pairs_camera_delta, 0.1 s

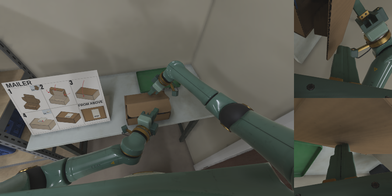R 20 -30 715, -50 44 74, -50 56 -67, 0. L 40 59 577, 45 -55 71, -4 -80 -60, 0. Base. Camera 694, 0 -59 -81

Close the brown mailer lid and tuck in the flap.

R: position x=+0 y=+1 z=+1 rotation rx=-0.1 ry=+0.0 rz=-0.1 grip=+5 | L: position x=+0 y=+2 z=+3 rotation rx=+0.2 ry=-0.2 rz=-0.2 grip=+1 | base forward=+0 left=+0 turn_left=+0.0
